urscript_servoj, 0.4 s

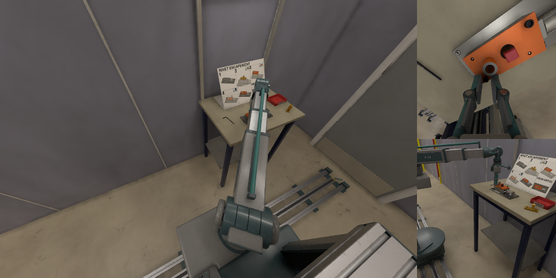R joints 41 97 118 118 0 -97 -11, 569 -455 916, 0 0 -100, -50 -87 0, 16. Torso joints 574. Base. Camera 24 137 1559, 58 -27 -77, -43 -90 0
servoj([0.7194, 1.6857, 0.118, 0.118, -0.0004, -1.6865, -0.1966])
rq_move(213)
set_torso([0.574])
set_base([0.000, 0.000, 0.0000])

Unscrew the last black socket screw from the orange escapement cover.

servoj([0.7096, 1.6836, 0.117, 0.117, -0.0001, -1.6842, 0.8643])
set_base([0.000, 0.000, 0.0001])
